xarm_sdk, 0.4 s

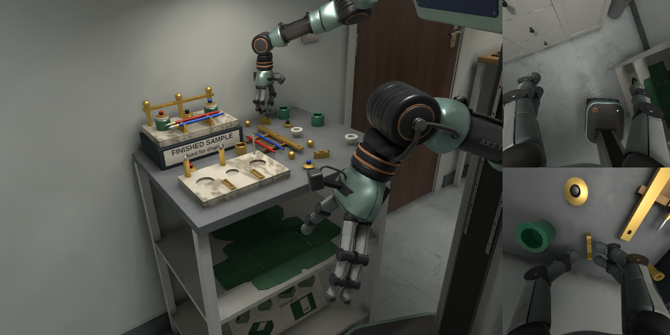R 332 -677 59, 0 0 -100, 70 71 0, 22, tips 0 -20 146, 12 19 147, -12 19 147. L 429 239 143, 42 0 -91, 0 -100 0, 126, tips 0 75 145, 12 -74 147, -12 -74 147. Base. Camera 586 671 534, -12 -88 -46, -98 17 -6
right.set_servo_cartesian([331.8, -676.6, 59.5, 179.9, 0.2, 135.6])
right.set_gripper_position(149)
right.move_thumb(0.0, -20.0, 145.9)
right.move_index(11.5, 19.3, 146.8)
right.move_middle(-11.5, 19.2, 146.6)
left.set_servo_cartesian([429.0, 239.1, 143.0, -180.0, -25.0, 0.0])
left.set_gripper_position(850)
left.move_thumb(0.0, 75.1, 145.4)
left.move_index(11.5, -74.1, 146.5)
left.move_middle(-11.5, -74.1, 146.5)
base.move(0.0, 0.0, 0.0)

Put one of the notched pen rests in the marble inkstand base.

right.set_servo_cartesian([333.9, -675.5, 59.7, 180.1, 0.2, 135.6])
right.move_thumb(0.0, -19.9, 145.9)
right.move_middle(-11.5, 19.3, 146.6)
left.set_servo_cartesian([431.1, 240.3, 141.7, -180.2, -24.8, 0.0])
base.move(2.4, 1.5, 0.0)
